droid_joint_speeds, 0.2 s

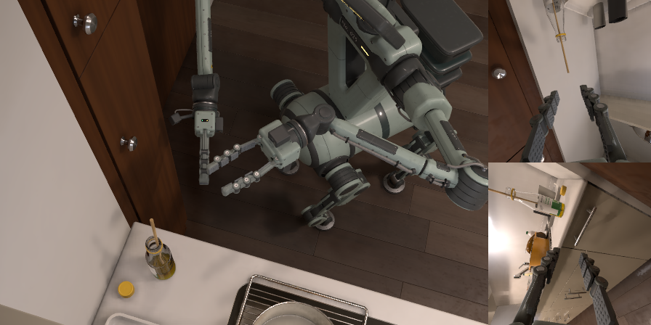R joints 114 25 -125 100 -53 -8 -111, 642 125 399, 45 83 -32, -9 -32 -94, 42. L joints -39 118 64 120 -147 59 -97, 654 276 692, 100 9 1, -9 100 0, 45. Torso joints 222. Camera 856 737 1762, -21 -39 -90, -88 47 0

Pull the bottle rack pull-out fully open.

[-0.95, -0.14, 0.37, -0.52, -0.44, -0.67, 0.00, 0.74, 0.10, -0.05, 0.00, 0.11, 0.08, 0.08, -0.03, 0.61, 0.001]
